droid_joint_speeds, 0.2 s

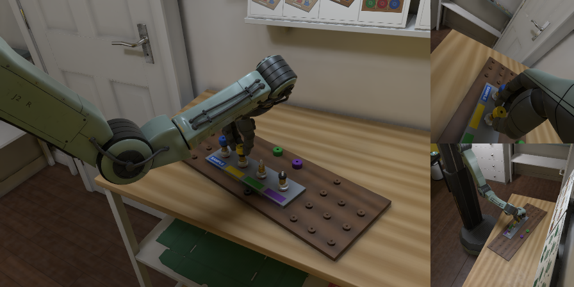R joints 9 28 76 38 -105 -87, 621 30 893, 0 -1 -100, 4 100 -1, 19, tips 19 36 148, 31 74 150, 8 75 150, -13 49 77. Torso joints 706. Base. Camera 142 -632 1473, 43 70 -57, 80 -58 -12

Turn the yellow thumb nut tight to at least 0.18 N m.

[0.02, -0.52, 0.83, -0.22, 0.71, 1.49, 0.96, 0.000, 0.006, -0.001, 0.000, 0.000, 0.000, 0.004, -0.008, -0.005, 0.000, 0.003, -0.008, 0.000, 0.000, 0.000, 0.00]
